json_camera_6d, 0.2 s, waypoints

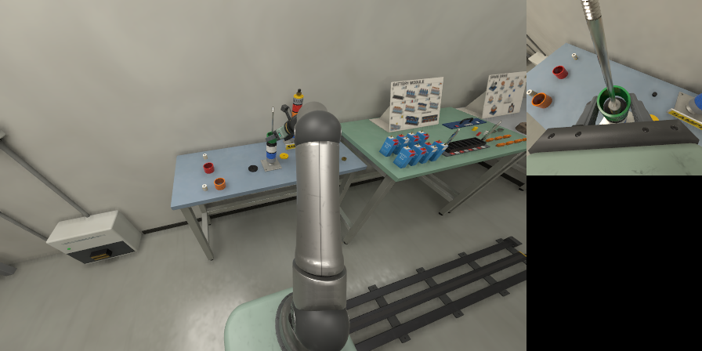R 44 -196 885, -60 13 79, 64 -53 56, 52. Base. Camera 1396, 0 -72 -69
{"arm": {"position": [0.044, -0.196, 0.885], "rotation": [-0.491, -0.840, -0.233, 0.635, -0.528, 0.564], "gripper": 0.052}, "base": [0.000, 0.000, 0.000]}

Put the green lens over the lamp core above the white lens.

{"arm": {"position": [0.044, -0.185, 0.895], "rotation": [-0.492, -0.839, -0.232, 0.635, -0.528, 0.563], "gripper": 0.043}, "base": [0.000, 0.000, 0.000]}
